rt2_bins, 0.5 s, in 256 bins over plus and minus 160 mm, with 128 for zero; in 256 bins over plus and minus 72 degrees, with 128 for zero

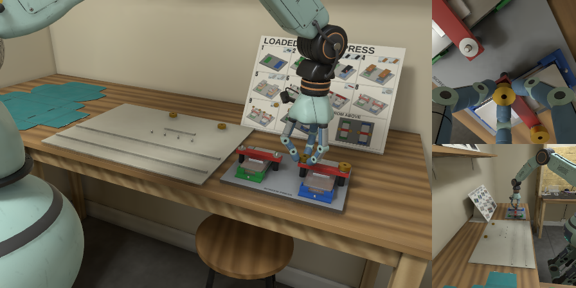R 446 -389 65, 0 0 -100, 42 -91 0, 21, tips 0 -19 146, 16 9 146, -16 9 147. Base. Camera -289 -496 424, 83 37 -42, 42 -91 3

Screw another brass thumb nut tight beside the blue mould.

0 128 128 127 129 128 23 244 128 128 128 128 128 128 128 128 128 128 128 128
